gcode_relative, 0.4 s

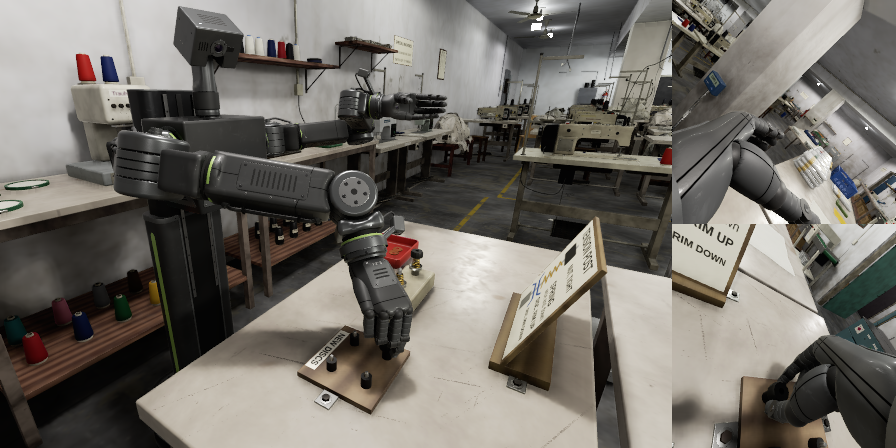R 697 -269 34, 0 0 -100, 82 -57 0, 10, tips 12 23 105, 12 55 106, 6 37 62, -9 34 56, -18 33 50. L 572 190 338, 85 -52 0, -52 -85 -2, 81, tips 13 10 103, 18 -89 104, 3 -90 105, -11 -90 102, -24 -88 86. Base. Camera 841 -642 348, -49 80 -34, 85 52 0

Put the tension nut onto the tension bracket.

T1 G91 G1 X0.0 Y0.0 Z0.0 A0.0 B0.0 C0.0 S0.0
T1 M100 (thumb) 1.1 5.7 -2.6
T1 M100 (index) 1.7 -5.8 -2.4
T1 M100 (middle) 0.1 -0.1 -2.1
T1 M100 (ring) 0.1 0.0 -2.1
T1 M100 (little) -0.4 0.0 -2.1
